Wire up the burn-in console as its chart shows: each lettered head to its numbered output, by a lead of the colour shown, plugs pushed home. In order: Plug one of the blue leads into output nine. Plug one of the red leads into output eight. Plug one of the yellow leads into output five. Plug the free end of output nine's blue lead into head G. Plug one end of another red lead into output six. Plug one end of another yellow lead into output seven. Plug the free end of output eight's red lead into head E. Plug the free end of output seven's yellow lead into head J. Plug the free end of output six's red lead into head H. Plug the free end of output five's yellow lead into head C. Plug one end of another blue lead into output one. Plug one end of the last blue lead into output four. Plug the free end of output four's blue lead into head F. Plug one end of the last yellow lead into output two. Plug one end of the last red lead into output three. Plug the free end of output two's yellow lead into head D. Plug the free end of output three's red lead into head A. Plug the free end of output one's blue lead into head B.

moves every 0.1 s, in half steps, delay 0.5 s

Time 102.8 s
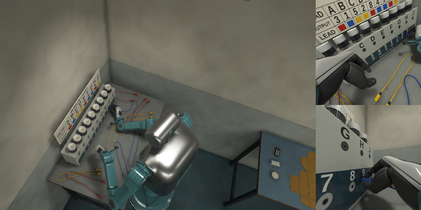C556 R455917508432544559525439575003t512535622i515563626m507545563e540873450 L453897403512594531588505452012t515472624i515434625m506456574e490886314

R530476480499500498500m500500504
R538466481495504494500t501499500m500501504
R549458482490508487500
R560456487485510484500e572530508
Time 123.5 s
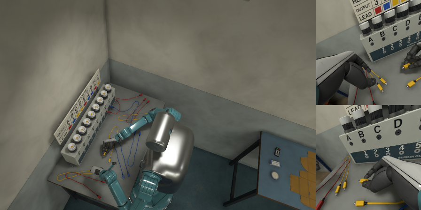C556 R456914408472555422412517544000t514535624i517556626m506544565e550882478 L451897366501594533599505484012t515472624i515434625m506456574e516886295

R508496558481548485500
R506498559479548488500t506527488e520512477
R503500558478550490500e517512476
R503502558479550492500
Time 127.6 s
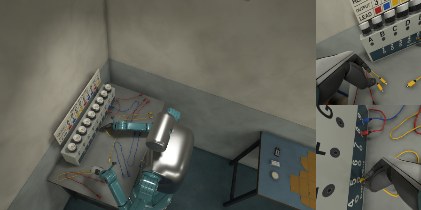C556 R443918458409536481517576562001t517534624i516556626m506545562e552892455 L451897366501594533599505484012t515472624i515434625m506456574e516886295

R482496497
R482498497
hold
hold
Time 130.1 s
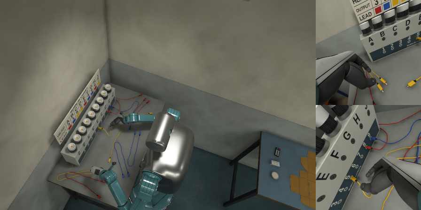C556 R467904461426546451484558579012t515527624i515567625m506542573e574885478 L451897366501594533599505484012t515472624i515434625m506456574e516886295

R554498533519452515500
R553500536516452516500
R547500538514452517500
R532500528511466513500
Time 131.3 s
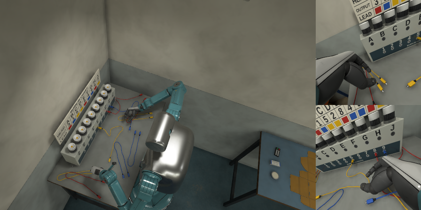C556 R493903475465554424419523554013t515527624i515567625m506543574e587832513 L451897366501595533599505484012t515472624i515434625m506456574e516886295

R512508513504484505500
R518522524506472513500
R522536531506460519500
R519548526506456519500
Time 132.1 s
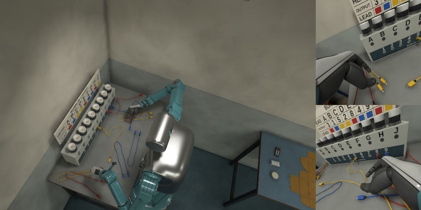C556 R499909482481555419404508528013t515527624i515567625m506543574e584831514 L451897366501594533599505484012t515472624i515434625m506456574e516886295

R501510496
hold
R500502500
hold
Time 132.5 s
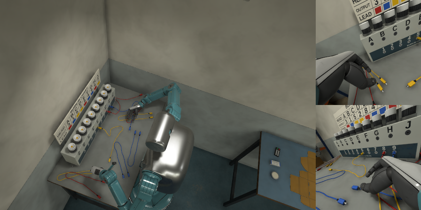C556 R500916483491555417401500511013t515527624i515567625m506543574e577841513 L451897366501595533599505484012t515472624i515434625m506456574e516886295

R500500500
hold
R499506484504500499500
R497516463508502500500
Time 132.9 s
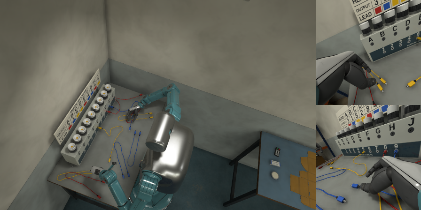C556 R500918482491555417401500511013t515527624i515567625m506543574e576842512 L451897366501594533599505484012t515472624i515434625m506456574e516886295

R494526447510504499500
R493534444510504499500i500499500
R495536451508502500500t500504500i500495500
R496532466
R498520482t500504500i500495500
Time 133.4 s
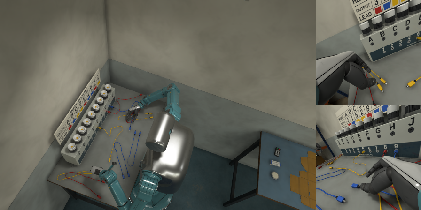C556 R500919480491557418401500511013t515527624i515567625m506543574e577842512 L451897366501595533599505484012t515472624i515434625m506456574e516886295

Rt500504500i501495500
Rt500504500i501495500
R500500500t500504500i501495500
Rt500501500i500498500
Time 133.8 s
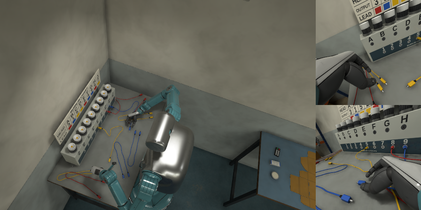C556 R499927469490562422401500513008t515530624i515563625m506543574e576847511 L451897366501595533599505484012t515472624i515434625m506456574e516886295

Rt501511496i502488495m500500498
Rt502521491i504479490m500500497
R500494500500502500500t503527488i505474487m500500497
R500474500499504498500m500500497
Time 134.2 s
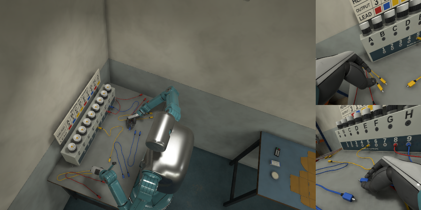C556 R499928468490562422401500513003t515533624i516559626m506543574e576848510 L451897366501594533599505484012t515472624i515434625m506456574e516886295

R499454503499512498500m500500497
R494442506498528494500t508525490m500500497
R490444507495538491500m500500497
R486458509495536491500
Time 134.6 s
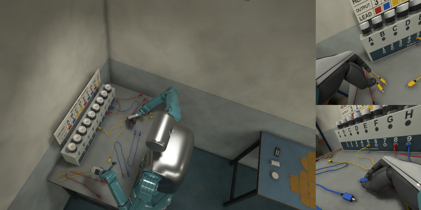C556 R499927468489562422401500513000t514536623i522556625m506543571e576848510 L451897366501595533599505484012t515472624i515434625m506456574e516886295

R486472509496532493500t507526489m500500497
R485478507496528495500
R483476507494530495500m500500497
R475472514494538494500
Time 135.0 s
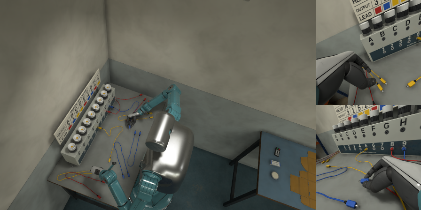C556 R497918469481562424404503527000t513535623i516556625m506543568e582840512 L451897366501594533599505484012t515472624i515434625m506456574e516886295

R471468520491546492500
R467464523491550492500i505476488m500501499
R464462524489554493500
R462462525490556495500
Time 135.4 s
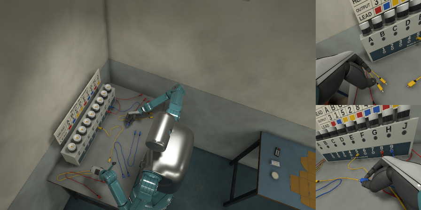C556 R494912470467561428412509547000t515535624i516556625m507544565e591844509 L451897366501594533599505484012t515472624i515434625m506456574e516886295

R461464523488556495500
R460464519489556497500
R458466520489554497500e434574437
R455468518487554498500e419564444
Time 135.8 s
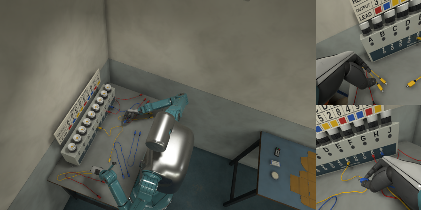C556 R486904475446559440437519575001t516535624i516556625m507544563e599861496 L451897366501594533599505484012t515472624i515434625m506456574e516886295

R454472519487554500500e409556443
R451482518488556502500e401548437
R448492516488554502500
R448504514489550504500
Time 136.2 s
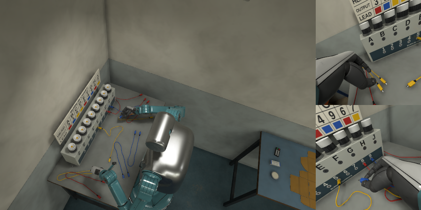C556 R479897480429556458467527591001t516535624i516556625m507545563e591880481 L451897366501595533599505484012t515472624i515434625m506456574e516886295

R447512512490544503500
R455512510494530502500
R463508509496514501500
R475506508
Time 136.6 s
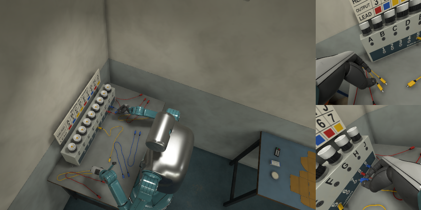C556 R467892486416553486508537593001t516535624i516556625m507545563e571890468 L451897366501595533599505484012t515472624i515434625m506456574e516886295

R487502504
R494500502
R498500501
hold
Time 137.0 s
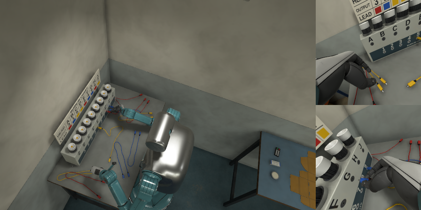C556 R458894489414551503528542586001t516535624i516556625m507545563e557891460 L451897366501595533599505484012t515472624i515434625m506456574e516886295

hold
hold
hold
R498500501500502500500e495498506
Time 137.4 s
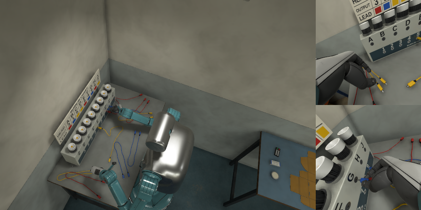C556 R456895489414551503528542586001t516535624i516556625m507545563e555891460 L451897366501594533599505484012t515472624i515434625m506456574e516886295

R494500502499504498500
R492500502
R490500503
R489502504
R487500504
R486498502
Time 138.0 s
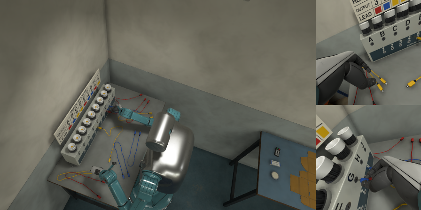C556 R455895490414551504529542586001t516535624i516556625m507545563e555891461 L451897366501595533599505484012t515472624i515434625m506456574e516886295

R484494501
R481494500e482492510
R477494499e482490516
R475498501
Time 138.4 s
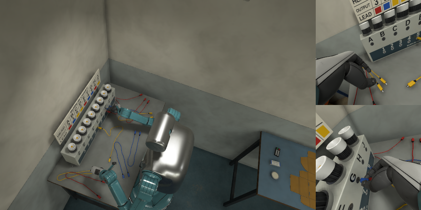C556 R453895490415552504530542586001t516535624i516556625m507545563e552890461 L451897366501594533599505484012t515472624i515434625m506456574e516886295

R475500501
R480504498
hold
R488504495
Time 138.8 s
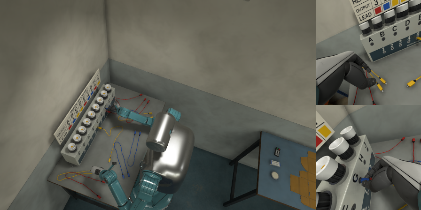C556 R452894491415552505530542585000t514536623i516557625m507545563e550889462 L451897366500594533599505484012t515472624i515434625m506456574e516886295

hold
hold
hold
R486506496
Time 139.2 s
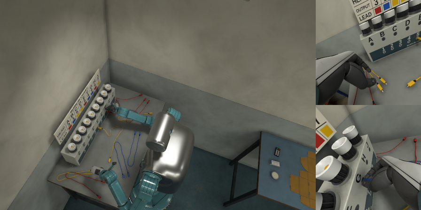C556 R450894491415552505530542586000t516536623i516558625m507545563e549889463 L451897366500595533599505484012t515472624i515434625m506456574e516886295

hold
R487506500
R488506502
R489504504
R489500504
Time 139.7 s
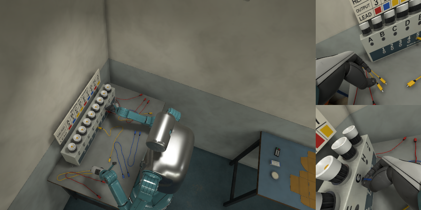C556 R450894491415552505530542586000t516536623i516558625m507545563e549889463 L451897366500594533599505484012t515472624i515434625m506456574e516886295

R490500503
hold
hold
Rt502513496i502486495
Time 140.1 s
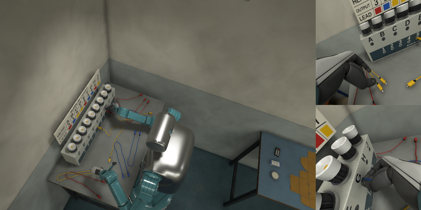C556 R449894491415552504530542586000t516536623i516557625m507545563e549889463 L451897366500594533599505484012t515472624i515434625m506456574e516886295

R494502502t500501500i500499500
Rt500499500i500501500
R496502499t500499500i500502500
R499502498t501498500i500502500
